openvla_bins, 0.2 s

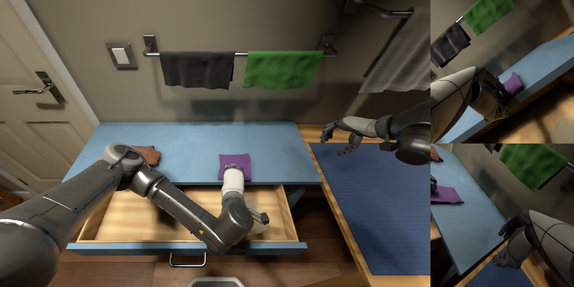R 403 7 620, -5 61 79, -47 -72 52, 47, tips 13 19 134, 25 82 136, 7 83 135, -11 83 131. L 73 137 671, 2 22 97, -4 97 -22, 27, tips 15 -30 134, 25 -73 135, 6 -73 135, -11 -70 131. Base. Head 0 47. Camera 1412, 0 -68 -73

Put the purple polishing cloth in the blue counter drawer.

128 128 128 128 128 128 115 128 128 128 128 128 128 128 128 128 128 128 128 128 129 127 133 128 128 51 128 127 128 128 131 128 128 131 128 128 128 128 128 128 128 128 128
